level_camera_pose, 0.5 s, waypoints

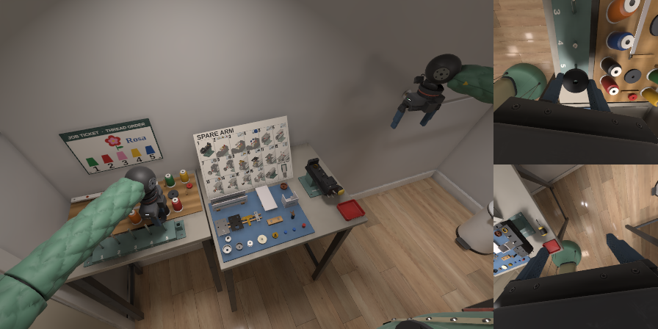R 613 533 716, 0 100 0, 99 0 13, 110. L -320 750 446, 0 100 0, -6 0 100, 45. Base. Camera 1722, 0 73 69, 100 0 0
R653633429500600500599500513110 L420687361500600500494500600045 B500500500

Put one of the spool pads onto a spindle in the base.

L420694362500600500494500600041
